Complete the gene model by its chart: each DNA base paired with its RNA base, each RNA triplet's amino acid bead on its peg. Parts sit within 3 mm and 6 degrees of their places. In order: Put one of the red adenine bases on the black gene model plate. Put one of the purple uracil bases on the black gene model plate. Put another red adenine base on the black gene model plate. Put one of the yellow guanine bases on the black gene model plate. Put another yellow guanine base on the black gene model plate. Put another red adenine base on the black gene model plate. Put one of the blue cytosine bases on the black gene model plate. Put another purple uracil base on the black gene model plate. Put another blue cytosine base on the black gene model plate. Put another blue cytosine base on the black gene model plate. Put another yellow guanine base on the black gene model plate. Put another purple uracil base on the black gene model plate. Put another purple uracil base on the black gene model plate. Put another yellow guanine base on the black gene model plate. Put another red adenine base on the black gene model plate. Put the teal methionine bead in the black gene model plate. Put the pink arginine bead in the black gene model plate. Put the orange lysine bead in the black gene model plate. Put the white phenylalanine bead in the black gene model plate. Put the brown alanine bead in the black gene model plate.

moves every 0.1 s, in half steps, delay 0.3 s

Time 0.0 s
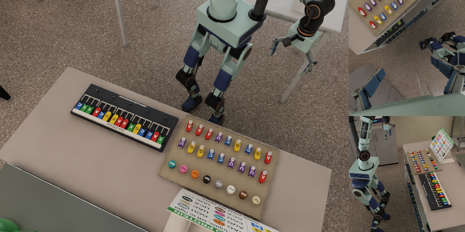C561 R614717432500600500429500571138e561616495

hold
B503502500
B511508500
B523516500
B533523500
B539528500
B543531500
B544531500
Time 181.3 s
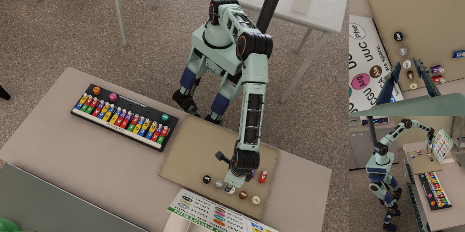C561 R560777325500600501541499591044e563668403

R500512500
R498506501
hold
hold
hold
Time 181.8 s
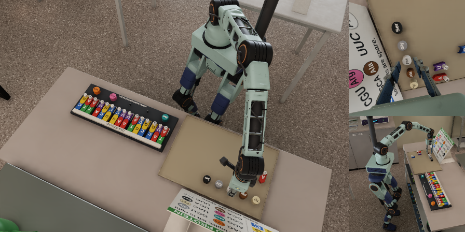C561 R562781324500600500541500591044e564671402

R500510500
R498518501
R498526501
R500526500
R500520500
R500510500498500501478
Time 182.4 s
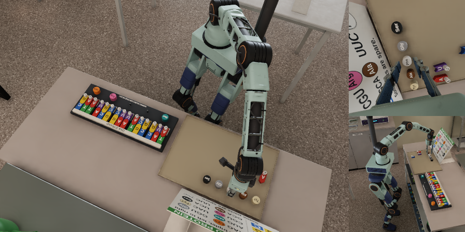C561 R561783324500600500541500591044e563673401

R500504500
hold
R500502500
hold
hold
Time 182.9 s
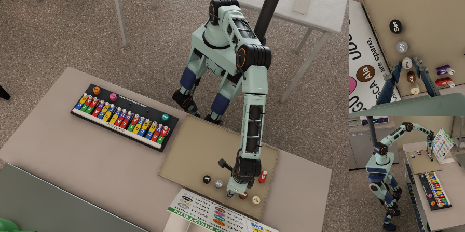C561 R561787324500600500541500591032e564674401

hold
hold
R500486500
R498470501
R492448508
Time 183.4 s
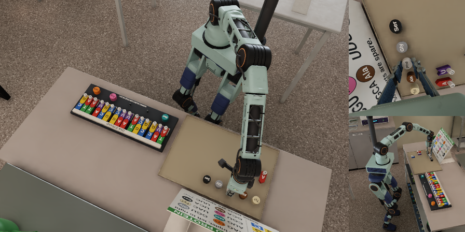C561 R561787324500600500541500591031e564674401

R483440516
R461446536502500499500
R441466556
R427484568
R420494573
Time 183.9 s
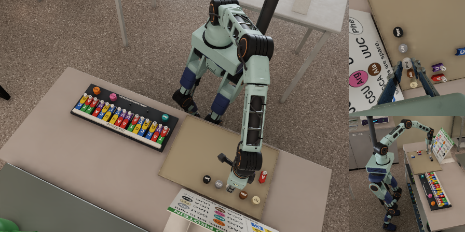C561 R555774330500600499541500591031e562662405

R419498576
R421498575
R419500576
R419500576
R418500577
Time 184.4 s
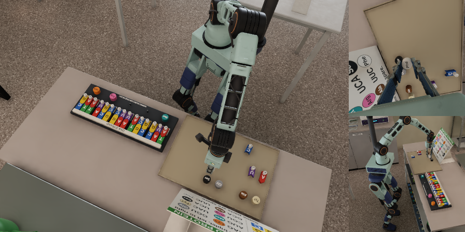C561 R535773347500600499541501591031e552647413

R419498576
R419500576
R419500576
R419500576
R419500576
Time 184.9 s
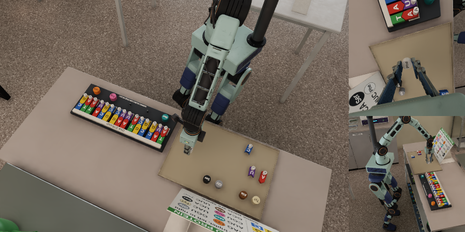C561 R513773368500600499541501591031e540639422

R421500575
R420498573
R419500576
R419500576
R418500577
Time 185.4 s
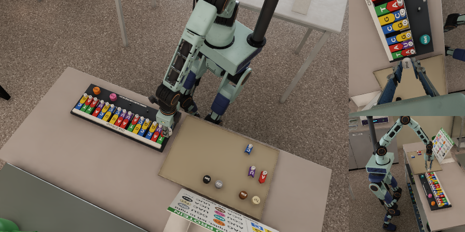C561 R490773388500600500541500591031e526634430

R419500576
R419500576
R419500576
R419502576
R420504573
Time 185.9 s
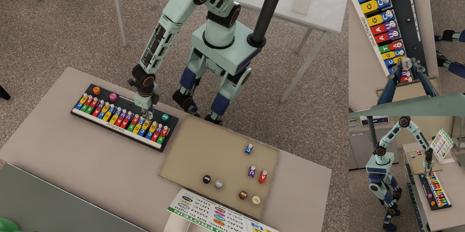C561 R468773409500600500541500591031e513634439

R436510560
R454514544
R475518524
R491518508
R498516501
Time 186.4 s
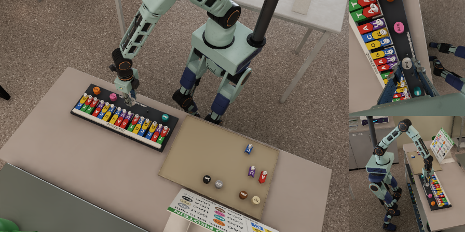C561 R449775426500600500541500591031e501637447

R500512500
R502510499
R502506499
hold
hold
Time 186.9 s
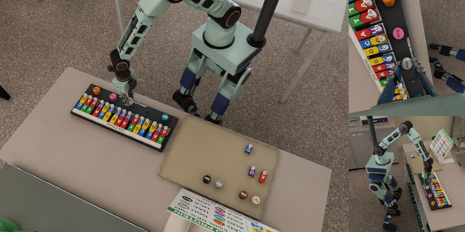C561 R448779427500600500541500591031e498640446

R500504500
R500508500
R499510498
R499508498
R500508500
R500510500
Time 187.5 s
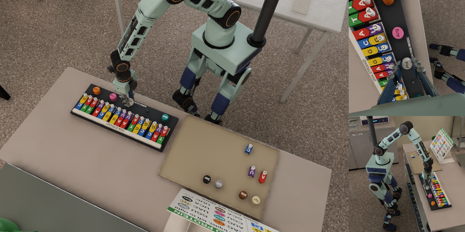C561 R448781427500600500541500591031e497641446

R500512500
R500512500
R500510500
R502510499
hold
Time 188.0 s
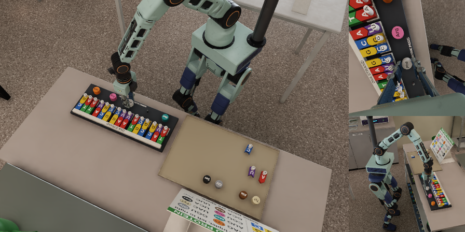C561 R448783427500600500541500591031e496642445

hold
R500502500499500498513
hold
R500502500
hold
